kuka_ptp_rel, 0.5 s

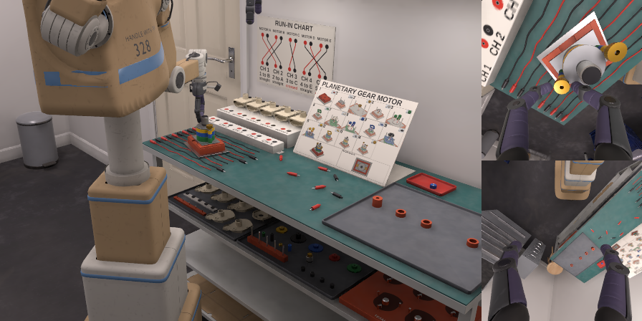R joints 154 -8 -141 68 -74 79 55, 385 -140 638, 0 0 -100, 0 100 0, 126, tips 0 -74 146, 0 74 147. L joints 1 13 76 86 18 -98 -3, 75 640 121, 0 1 -100, 1 -100 -1, 30, tips 0 24 146, 0 -23 147. Torso joints 711. Base. Camera 529 -1328 809, -14 91 -40, 99 14 -1

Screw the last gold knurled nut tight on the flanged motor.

L: PTP_REL {A1 0.12, A2 -0.12, A3 0.60, A4 -0.01, A5 -2.29, A6 0.04, A7 -3.43}
L: GRIP(6.7)
L: SET_thumb({thumb_x 0.0, thumb_y -13.4, thumb_z -3.9})
L: SET_index({index_x 0.0, index_y 18.8, index_z -6.3})
